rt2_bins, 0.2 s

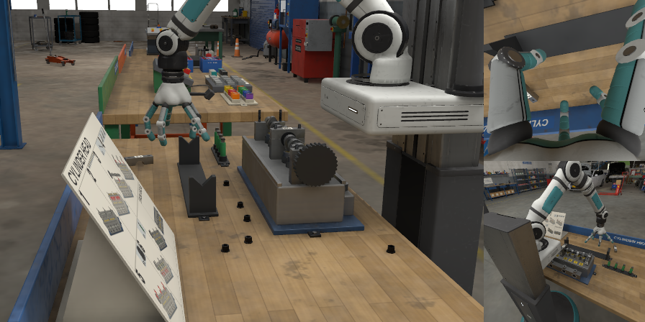R 526 -264 118, 1 1 -100, 91 42 1, 99, tips 0 -57 147, 112 -36 129, 34 47 147, -34 47 147, -113 -37 129. Base. Camera 602 1272 466, -16 -95 -26, -99 17 1

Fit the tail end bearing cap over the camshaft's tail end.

0 150 96 126 129 128 135 94 128 128 128 128 128 128 128 128 128 128 128 128 128 128 128 128 128 128
